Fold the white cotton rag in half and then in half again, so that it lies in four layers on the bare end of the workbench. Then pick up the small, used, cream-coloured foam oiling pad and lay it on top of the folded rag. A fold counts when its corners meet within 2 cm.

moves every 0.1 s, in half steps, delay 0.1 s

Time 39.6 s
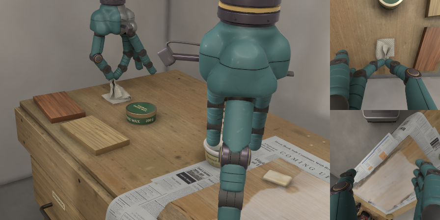C523 R534584407500600500514500599202t500381732i537616735m500616735r463616735e438447374 L456623621499600499417499444000t500514733i537364728m500489737r463376732e408458554

L466526486
L473528490
L482528490
L489524491
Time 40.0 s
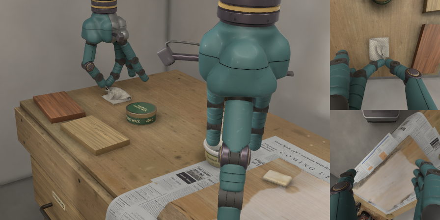C523 R534584407500600500514500599202t500381732i537616735m500616735r463616735e438447374 L450630618499600499417499444000t500514733i537364728m500489737r463376732e407460556

L493512493
L497500497
hold
hold
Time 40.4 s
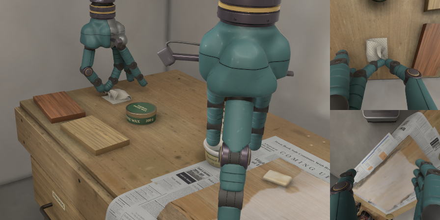C523 R534584407500600500514500599202t500381732i537616735m500616735r463616735e438447374 L450632618499600499417499444000t500514733i537364728m500489737r463376732e408461556

L497496500
Lt500490495i500493495m500517492r500499500
Lt500501497i500487491m500503495r500486494
Lt500519499i500477483m500482498r500473485
Lt500527500i500480486m500471499r500472483
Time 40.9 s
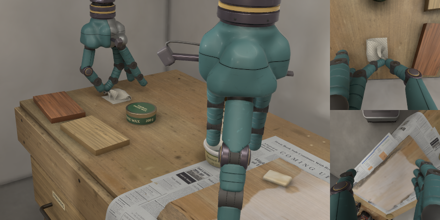C523 R534584407500600500514500599202t500381732i537616735m500616735r463616735e438447374 L450632618499600499417499444000t500516732i537360726m500489734r463367728e408461556

Lt500525501i500486489m500472501r500479485
Lt500515500r500485488
Li500491492m500495500
hold
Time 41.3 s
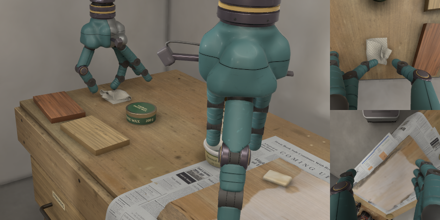C523 R534584407500600500514500599202t500381732i537616735m500616735r463616735e438447374 L450632618499600499417499444051t500541732i537344713m500461735r463341711e408461556

Lr500498498
hold
hold
hold
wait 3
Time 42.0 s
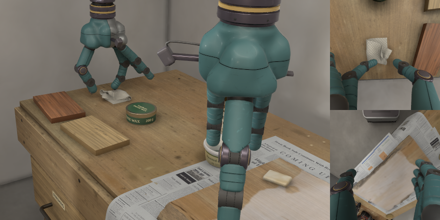C523 R534584407500600500514500599202t500381732i537616735m500616735r463616735e438447374 L450632618499600499417499444055t500543732i537336707m500460735r463336706e408461556

hold
L499496496
L500496494
L501496493
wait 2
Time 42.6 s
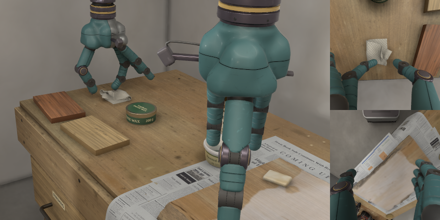C523 R534584407500600500514500599202t500381732i537616735m500616735r463616735e438447374 L450632617499600499417499444055t500543732i537336707m500460735r463336706e408461556

hold
L499496490506500492500
L500498480510500485500
L502500473513500482500
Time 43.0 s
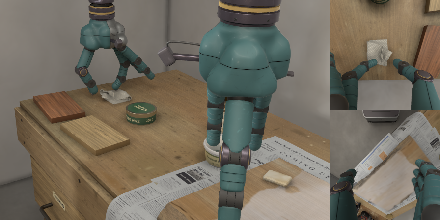C523 R534584407500600500514500599202t500381732i537616735m500616735r463616735e438447374 L451632616503600502418503444055t500543732i537336707m500460735r463336706e407460556

L504500476513500482500
L507502482510500485500
L510502490506500489500t500497500m500502500
L510500496i500501501m500504499r500501501
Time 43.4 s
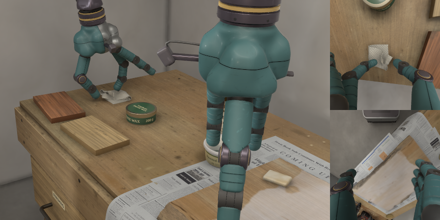C523 R534584407500600500514500599202t500381732i537616735m500616735r463616735e438448374 L453633612515598511419519445054t500543732i537336707m500460735r463336706e401454554

L509496497t500498500i500500499m500502500r500500501
L510492496
L509490494t500497499i500502502m500504499r500503503
L507488496t500498500i500499499m500502500r500501500
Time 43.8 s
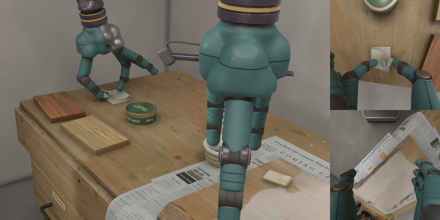C523 R534584407500600500514500599202t500381732i537616735m500616735r463616735e438447374 L456633612516598511419519444049t500540732i537337707m500463734r463337708e402454554

L506490497t500495500m500504500r500499499
L507494499m500503501
L507496496t500496500m500504500
L504496496t500496500i500499500m500504500
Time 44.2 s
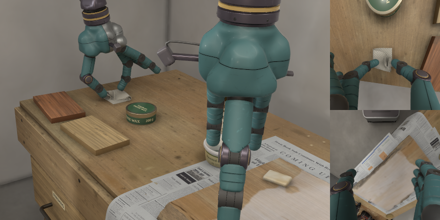C523 R534584407500600500514500599202t500381732i537616735m500616735r463616735e438447374 L458632612516598510419519444040t500536732i537336706m500467734r463339709e403454554

L501496496t500496500m500505500
L499498496t500496500
L497498494t500494500m500505500
L494498494t500496500m500505500
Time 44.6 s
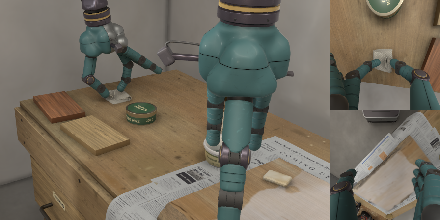C523 R534584407500600500514500599202t500381732i537616735m500616735r463616735e438447374 L458633611516598511419519444030t500531732i537335706m500473734r463338709e403454553

L493496496t500496500m500505500
Lt500496500m500505500
Lt500496500m500503500
Lt500499500
